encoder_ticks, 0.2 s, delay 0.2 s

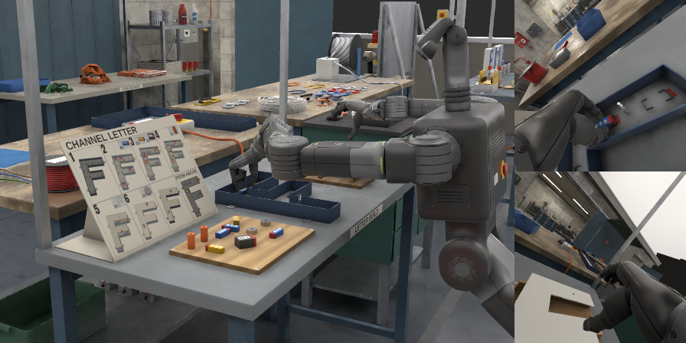R joints 68 88 -56 137 19 -70 80, 490 -395 159, 60 -22 -77, 72 -26 64, 86, tips 15 -4 124, 21 98 125, 4 97 125, -12 98 122, -28 98 106. L joints 92 9 -85 69 50 -75 68, 650 -10 11, 1 -2 -100, -100 -8 0, 3, tips 15 -34 124, 16 -60 125, 6 -44 63, -10 -42 56, -22 -42 51. Torso joints 211. Base. Camera -293 1635 566, 46 -85 -25, -88 -48 1
2821,3049,1413,3602,2259,1250,2963,86,15,-4,124,21,98,125,4,97,125,-12,98,122,-28,98,106,3096,2148,1081,2829,2620,1191,2827,3,15,-34,124,16,-60,125,6,-44,63,-10,-42,56,-22,-42,51,211,0,0,2048

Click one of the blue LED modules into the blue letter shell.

2821,3048,1413,3602,2259,1250,2963,87,15,-4,124,21,97,125,4,97,125,-12,98,122,-28,98,106,3094,2144,1083,2820,2620,1193,2821,0,16,-48,120,18,-47,120,6,-44,63,-10,-43,56,-21,-41,51,211,0,0,2048
